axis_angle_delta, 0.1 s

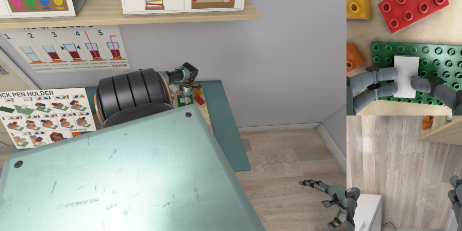R 621 -45 887, -1 4 -100, 11 99 4, 126, tips 0 -75 146, 12 74 147, -12 74 147. L 356 647 820, 2 7 -100, -28 -96 -7, 15, tips 0 17 127, 12 -16 129, -12 -16 129. Base. Head 71 55. Camera 75 65 1582, 19 54 -82, 94 -33 0

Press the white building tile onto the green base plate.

right position: 0.0 0.1 -0.1; rotation: -0.82 0.57 0.05 0.2; index: 0.0 0.0 0.0; middle: 0.0 0.0 0.0
left position: -0.2 -0.1 -1.8; rotation: -0.61 0.76 0.21 0.4; gripper: 1.5; thumb: 0.0 -0.1 0.1; index: 0.0 0.1 0.1; middle: 0.0 0.1 0.1
base: 0.0 0.0 0.0
